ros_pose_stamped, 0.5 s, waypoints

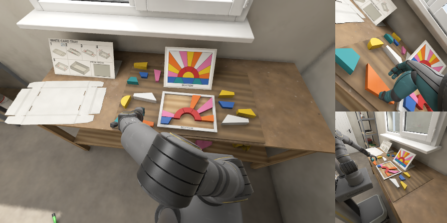R 315 336 68, 0 0 -100, 100 -3 0, 46, tips 12 10 104, 18 69 105, 3 68 105. Base. Camera 6 166 691, 51 5 -86, 10 -100 0
pose: {position: {x: 0.3147, y: 0.3356, z: 0.0680}, orientation: {x: 0.717, y: 0.698, z: 0.000, w: 0.002}}
gripper: {position: 0.0459}
thumb: {thumb_x: 0.0123, thumb_y: 0.0099, thumb_z: 0.1045}
index: {index_x: 0.0179, index_y: 0.0686, index_z: 0.1054}
middle: {middle_x: 0.0033, middle_y: 0.0682, middle_z: 0.1051}
base: {forward: 0.0000, left: 0.0000, turn_left: 0.000}

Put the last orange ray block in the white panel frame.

pose: {position: {x: 0.3139, y: 0.3386, z: 0.0594}, orientation: {x: 0.708, y: 0.706, z: 0.001, w: -0.001}}
gripper: {position: 0.0457}
thumb: {thumb_x: 0.0124, thumb_y: 0.0097, thumb_z: 0.1045}
index: {index_x: 0.0179, index_y: 0.0688, index_z: 0.1054}
middle: {middle_x: 0.0034, middle_y: 0.0679, middle_z: 0.1051}
